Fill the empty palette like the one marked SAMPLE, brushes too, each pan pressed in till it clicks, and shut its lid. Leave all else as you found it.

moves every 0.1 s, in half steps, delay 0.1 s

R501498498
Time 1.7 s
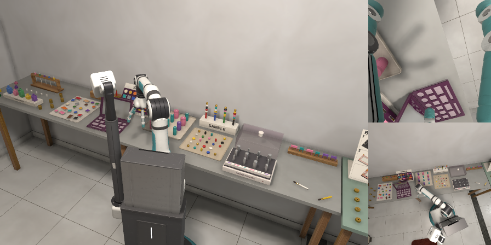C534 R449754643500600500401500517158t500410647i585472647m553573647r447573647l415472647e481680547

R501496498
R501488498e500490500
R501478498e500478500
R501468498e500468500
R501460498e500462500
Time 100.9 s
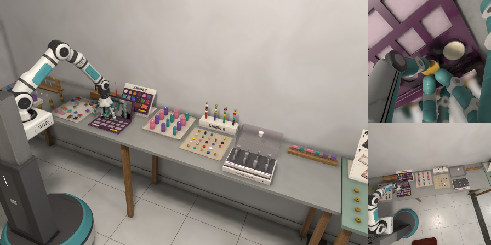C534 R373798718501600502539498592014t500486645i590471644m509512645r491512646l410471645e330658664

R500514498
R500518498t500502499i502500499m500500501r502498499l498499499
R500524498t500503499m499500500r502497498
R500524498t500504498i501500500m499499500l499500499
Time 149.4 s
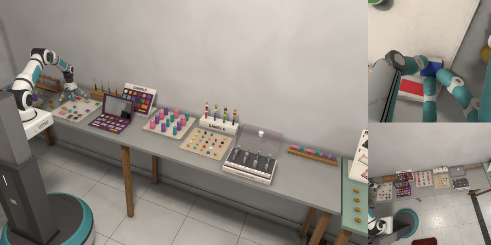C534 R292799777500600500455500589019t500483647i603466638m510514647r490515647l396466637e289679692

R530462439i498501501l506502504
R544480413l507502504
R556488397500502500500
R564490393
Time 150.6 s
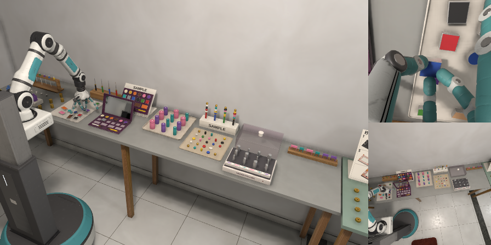C534 R336790722500600500460500592019t500483647i595469643m510514647r490515647l411471645e312647664

R611506441500502500500
R613504449500502498500
R610504455500504498500
R604506461
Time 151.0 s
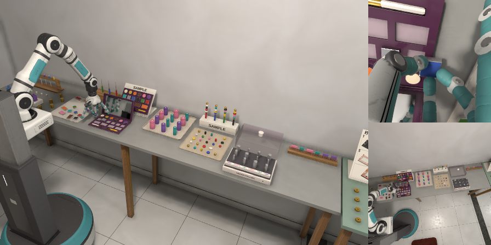C534 R360792710500600500462500592019t500483647i595469643m510514647r490515647l411471645e325649659

R586510472
R565512481
R541512490
R521510493
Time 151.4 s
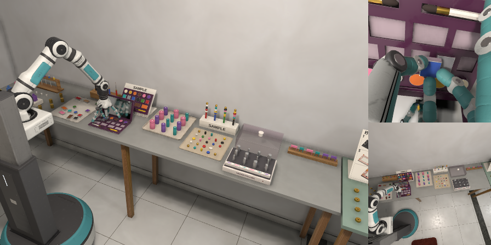C534 R376794705499600500463500593019t500483647i595469643m510514647r490515647l411471645e332652658

R507506496
hold
hold
hold
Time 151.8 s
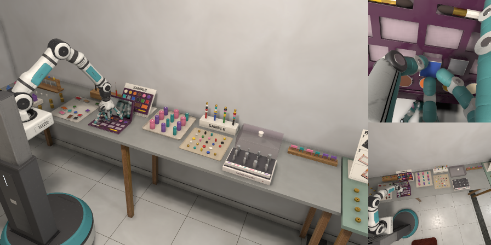C534 R379796704500600500463500593019t500483647i595469643m510514647r490515647l411471645e334654658

hold
R498498499
hold
R498498500
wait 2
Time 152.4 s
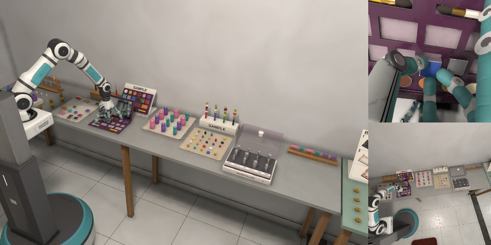C534 R378796704500600500463500593019t500483647i595469643m510514647r490515647l411471645e333654658

hold
R497506497
R497512497
R499512496
R500510498
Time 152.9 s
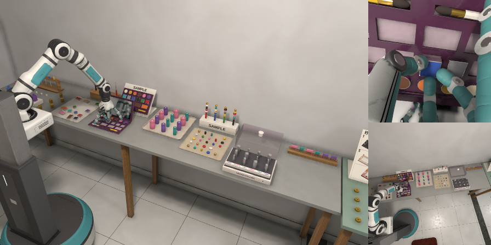C534 R378797704500600500463500593019t500483647i595469643m510514647r490515647l411471645e334655658

R500512498
R500514498
R500518498
R500524498
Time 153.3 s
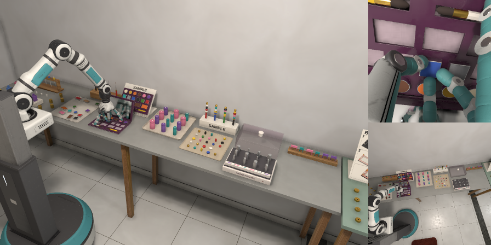C534 R378799704500600500463500593019t500483647i595469643m511514647r490515646l411471645e335656659

R499524496
hold
hold
R500510498t500508496i506498496m495494497r504494497l498500499
R500498498t500501498i507498495m499500498r500499498l489497494
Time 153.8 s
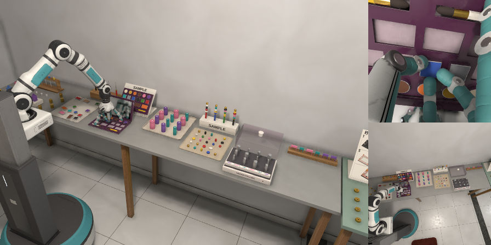C534 R378799704501600500463500593019t500483646i595469643m511514647r490515646l411471645e335656659

R500490498t500493500i513496491m503505500r496505500l481494488
R498482499t500490500i517494486m505508500r495507500l484495490
R494472500500502500500t500490501r495507501l488496491
R484468502500504500500t500495501l492497493
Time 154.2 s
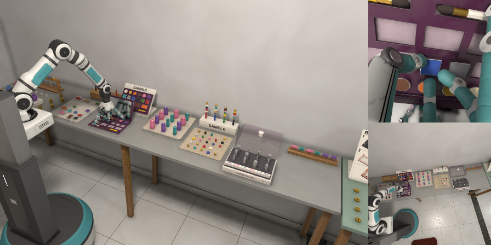C534 R378798704500600500463500593027t500478646i603467638m513517646r487518646l395466636e334655659

R466466513500514500500t500499500
R444466524500524500500
R424466540500538500500l497499497
R410464552500552500500
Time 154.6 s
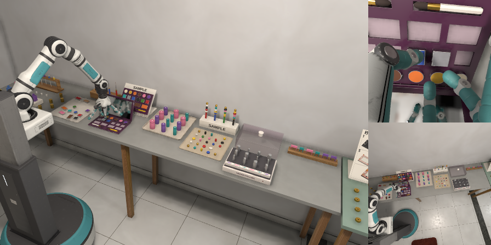C534 R369790708500600500476500597037t500474646i611464631m516522647r484522646l389464631e325648658

R412464561500560500500i503499497
R424464565502562501500
R437466570502562501500
R449470575500562502500
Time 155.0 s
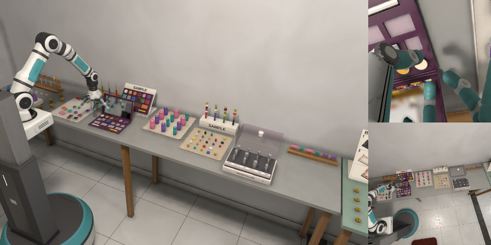C534 R351783722501600500520500598037t500474646i611464631m516522647r484522646l389464631e315646662

R458488579500562502500
R466508585500562502500
R476528591500562502500
R485540595502562500500
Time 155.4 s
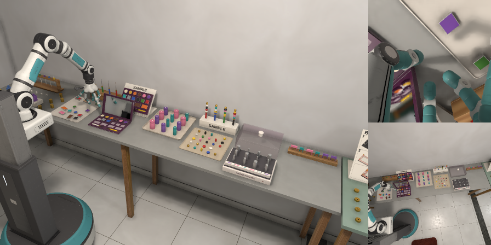C534 R342782741500600499562500578037t500474646i611464631m516522647r484522646l389464631e312654672

R495544594502556500500
R502542590502548500500
R506540571502536500500
R506538548502522500500
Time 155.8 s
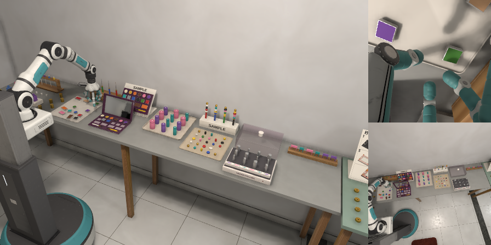C534 R341790759500600499586500551037t500474646i611464631m516522647r484522646l389464631e312667682

R504528526502510501500
R504518509
R502508501502500500500
R501502498
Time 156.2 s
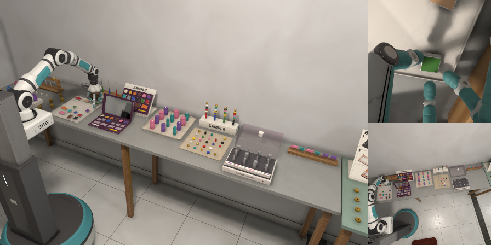C534 R342797766500600500591500542037t500474646i611464630m516522647r484522646l389464631e313678686

hold
hold
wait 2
R501498496
R503498495
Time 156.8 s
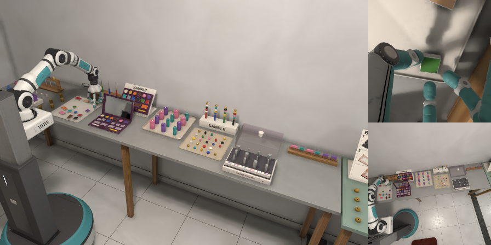C534 R342797766500600500591500542037t500474646i611464630m516522647r484522646l389464631e313678686

hold
hold
hold
R500508498t500503500i501500499m498497500r502497500
R499518496t500507500m496494500r504494500
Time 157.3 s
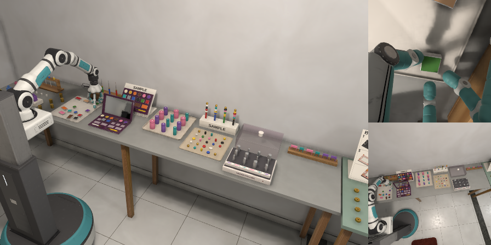C534 R343797766500600500591500542037t500474646i611464630m516522647r484522646l389464631e314678686

R499516496t500510500m494492500r506492500
R501508498t500502499m499498499r501498499
Rt500505498i501500499m497495498r503496498l500501500
Rt500505497i499500501m497496497r503496497l502501502
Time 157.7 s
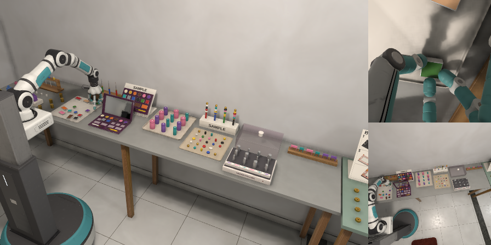C534 R342801766500600500591500542024t500480646i610464632m512516647r488516646l389464631e314680687

Ri497501502l503501503
Ri497501503m497496498l503501503
Rt500504498i496501503m497496498r503496498l504501503
R500498498t500505498i494502505m496495498l505501504
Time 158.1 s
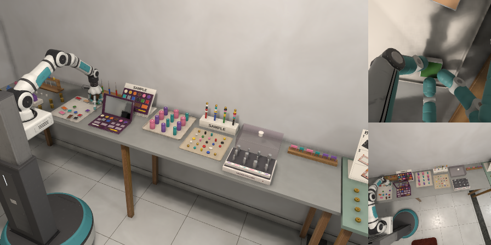C534 R342801766500600500591500542020t500483645i607465634m511515646r489515645l392465634e314680687

R501492496t500506497i494502505m496495497r504495497l504501503
R501480496i494502504l503501502
R501458489i497501502
R503440479500502500500l502501502
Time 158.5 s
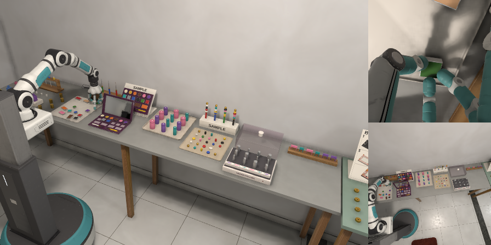C534 R342798766500600500591500542020t500483645i600468640m511514646r489514645l399467639e313676686

R507426453i497501502l504501502
R511418429
R517412413500502500500l501500500
R523418405
